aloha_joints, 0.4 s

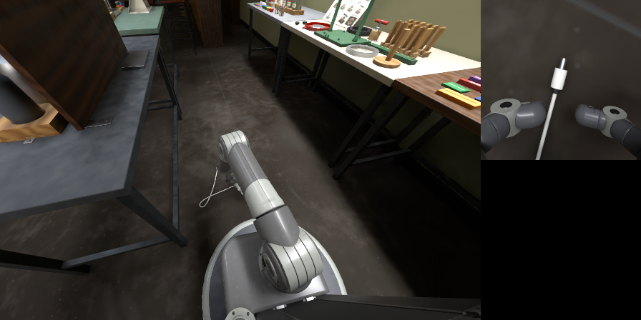R joints -12 78 -1 80 142 -30 35, 655 32 63, 13 -30 -94, -90 -44 2, 28, tips 0 -27 158, 30 123 159, 0 24 160, -30 123 158. Torso joints 244. Base. Camera 16 142 1109, 62 -12 -77, -19 -98 0
[-0.217, 1.358, -0.017, 1.396, 2.480, -0.519, 0.616, 0.19, 0.000, -0.027, 0.158, 0.030, 0.123, 0.159, 0.000, 0.024, 0.160, -0.030, 0.123, 0.158, 0.244, 0.000, 0.000, 0.000]

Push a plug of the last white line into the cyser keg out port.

[-0.222, 1.390, -0.023, 1.363, 2.453, -0.517, 0.683, 0.19, 0.000, -0.027, 0.158, 0.030, 0.125, 0.158, 0.000, 0.025, 0.160, -0.030, 0.125, 0.157, 0.246, 0.000, 0.000, 0.000]
